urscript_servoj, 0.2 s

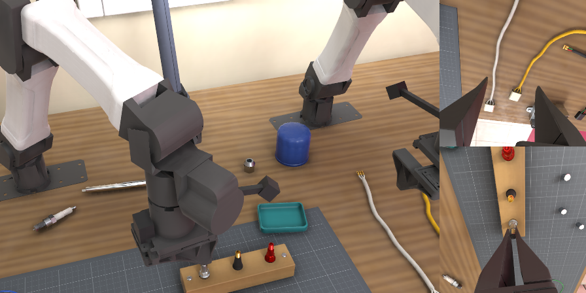R joints 30 27 82 71 90 115, 396 -64 70, 0 -1 -100, 100 9 0, 9. L joints 1 24 77 79 91 -1, 396 295 110, 0 2 -100, 5 100 2, 75. Camera 848 -198 647, -74 26 -62, 33 94 -1
servoj([0.5168, 0.4721, 1.4329, 1.2401, 1.5757, 2.0005]) # right
rq_move(225) # right
servoj([0.0261, 0.4221, 1.3460, 1.3723, 1.5886, -0.0256]) # left
rq_move(0) # left

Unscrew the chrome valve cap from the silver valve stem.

servoj([0.5099, 0.5179, 1.3637, 1.2618, 1.5789, 1.6999]) # right
rq_move(255) # right
